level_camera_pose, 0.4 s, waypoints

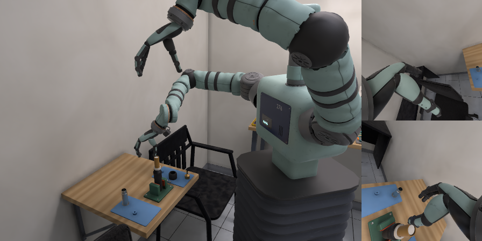R -158 510 926, -1 100 -1, -100 -1 5, 49, tips 13 8 105, 20 71 106, 6 70 105. L -56 109 629, 0 100 0, 98 0 20, 81, tips 13 10 103, 18 -89 104, 3 -90 105. Base. Camera 722, -1 36 93, 100 3 0
R460628482499600499400499505049t500500500i500500500m500500500 L486527407500600500598500520081t500500500i500500500m500500500 B500500500

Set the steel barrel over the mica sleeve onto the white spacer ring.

R435656467500600500400500506050t500499500
